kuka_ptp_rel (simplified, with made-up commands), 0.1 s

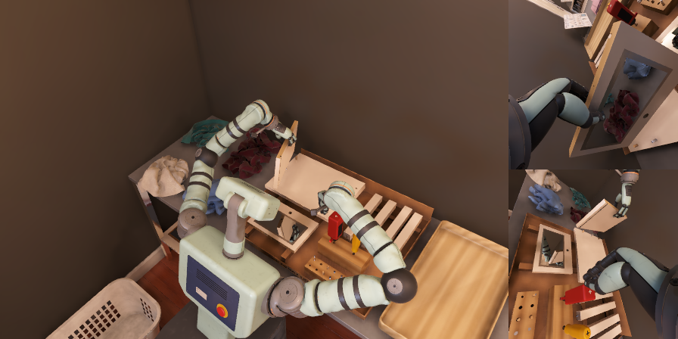R joints 133 88 -71 124 140 -81 46, 428 -130 309, 0 0 -100, 64 77 0, 0, tips 11 35 103, 19 41 105, 3 43 105. L joints 104 61 -36 81 126 -106 -3, 634 182 322, 36 13 -92, -26 96 3, 10, tips 13 -27 104, 18 -50 105, 3 -50 105. Torso joints 110. Base. Camera -333 -604 1373, 50 52 -69, 65 -75 -9

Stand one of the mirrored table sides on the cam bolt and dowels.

L: PTP_REL {A1 -1.74, A2 -1.26, A3 3.01, A4 -6.30, A5 2.26, A6 -0.50, A7 -9.45}
L: GRIP(0.0)
